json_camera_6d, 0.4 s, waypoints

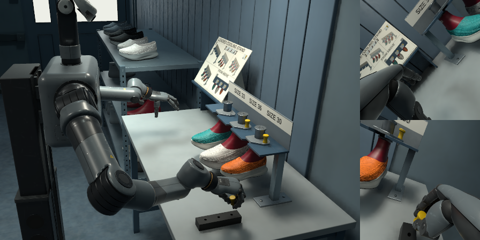R 184 278 1269, 24 76 61, 97 -23 -8, 5, tips 16 34 123, 24 55 124, 6 57 124, -13 51 121. L -69 -45 1898, 28 76 59, -93 36 -3, 96, tips 17 12 122, 29 -105 124, 6 -107 125, -18 -107 121. Base. Camera 834, 2 -92 -38
{"right": {"position": [0.184, 0.278, 1.269], "rotation": [-0.080, -0.611, 0.788, 0.968, -0.235, -0.084], "gripper": 0.005, "thumb": [0.016, 0.034, 0.123], "index": [0.024, 0.055, 0.124], "middle": [0.006, 0.057, 0.124], "ring": [-0.013, 0.051, 0.121]}, "left": {"position": [-0.069, -0.045, 1.898], "rotation": [0.232, 0.544, -0.806, -0.933, 0.360, -0.026], "gripper": 0.096, "thumb": [0.017, 0.012, 0.122], "index": [0.029, -0.105, 0.124], "middle": [0.006, -0.107, 0.125], "ring": [-0.018, -0.107, 0.121]}, "base": [0.000, 0.000, 0.000]}

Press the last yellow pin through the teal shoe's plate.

{"right": {"position": [0.184, 0.211, 1.261], "rotation": [-0.080, -0.611, 0.787, 0.968, -0.235, -0.084], "gripper": 0.000, "thumb": [0.022, 0.060, 0.112], "index": [0.023, 0.043, 0.119], "middle": [0.006, 0.046, 0.119], "ring": [-0.013, 0.051, 0.121]}, "left": {"position": [-0.069, -0.045, 1.899], "rotation": [0.240, 0.543, -0.805, -0.932, 0.361, -0.034], "gripper": 0.096, "thumb": [0.017, 0.012, 0.122], "index": [0.029, -0.106, 0.124], "middle": [0.006, -0.107, 0.125], "ring": [-0.018, -0.107, 0.121]}, "base": [0.000, 0.000, 0.000]}
